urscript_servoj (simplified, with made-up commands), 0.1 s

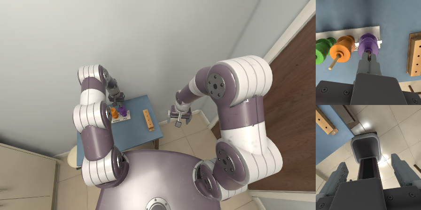R joints -21 11 26 118 0 25 21, 341 -79 290, 0 0 -100, 0 -100 0, 94. L joints 18 55 16 77 0 33 -14, 504 333 160, -1 0 -100, 6 -100 0, 5. Torso joints 858. Base. Camera 15 8 922, 56 5 -83, 9 -100 0
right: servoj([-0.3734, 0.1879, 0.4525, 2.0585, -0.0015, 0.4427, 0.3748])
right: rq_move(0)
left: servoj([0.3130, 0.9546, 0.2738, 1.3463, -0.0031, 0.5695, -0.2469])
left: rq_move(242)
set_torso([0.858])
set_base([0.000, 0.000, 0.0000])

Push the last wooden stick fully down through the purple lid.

left: servoj([0.3142, 0.9585, 0.2782, 1.3459, 0.0009, 0.5571, -0.2515])
left: rq_move(203)
set_base([0.000, 0.000, -0.0001])
